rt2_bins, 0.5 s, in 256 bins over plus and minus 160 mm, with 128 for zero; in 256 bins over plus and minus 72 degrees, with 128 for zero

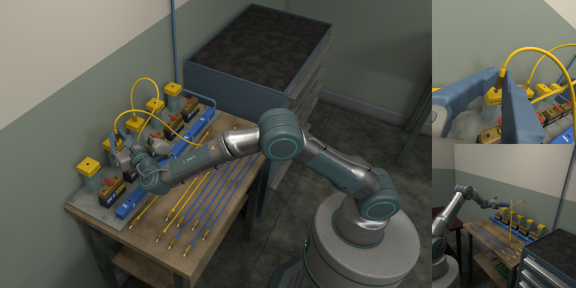R 832 189 210, 88 -47 -3, -47 -88 -1, 12. Base. Camera 175 866 1051, 30 -65 -70, -90 -44 3

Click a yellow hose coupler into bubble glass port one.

0 159 111 117 126 127 129 254 128 128 128
